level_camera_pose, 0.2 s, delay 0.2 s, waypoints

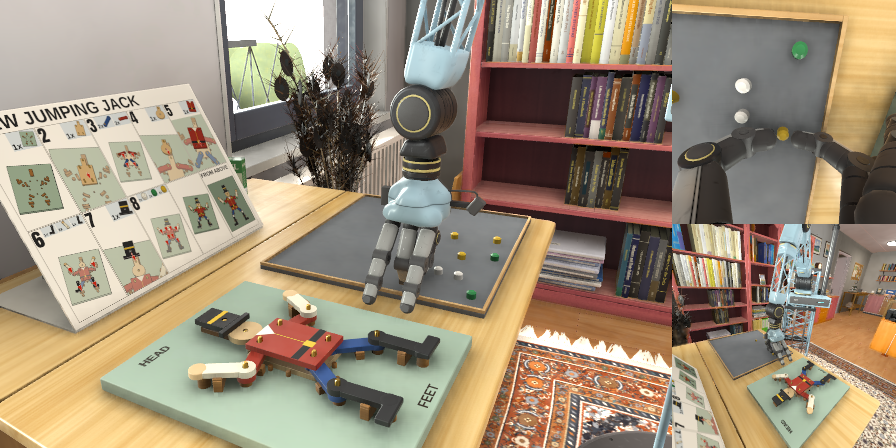R 130 402 813, -1 100 -3, -46 -3 -89, 17, tips 0 -21 158, 30 125 157, 0 19 160, -30 125 157. Base. Camera 421, 0 35 94, 100 1 0
R532601453499600497454497411017t500500500i500500500m500500500r500500500 B500500500

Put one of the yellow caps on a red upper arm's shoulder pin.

R532601453499600497454497411007t500505500m500495500 B499500500
